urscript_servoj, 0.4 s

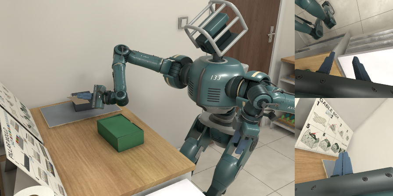R joints 119 51 -139 115 -164 105 64, 528 -429 193, 59 -80 0, -43 -32 84, 0. L joints 117 82 -97 121 115 -95 -3, 340 309 162, 0 -25 -97, 71 68 -18, 48. Torso joints 261. Base. Camera 1152 708 709, -63 -67 -39, -72 69 -1
servoj([2.0785, 0.8910, -2.4281, 2.0058, -2.8605, 1.8369, 1.1207]) # right
rq_move(255) # right
servoj([2.0362, 1.4301, -1.6906, 2.1053, 2.0042, -1.6634, -0.0564]) # left
rq_move(144) # left
set_torso([0.261])
set_base([0.000, 0.000, 0.0000])

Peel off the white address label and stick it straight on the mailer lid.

set_base([-0.031, -0.063, -0.0610])
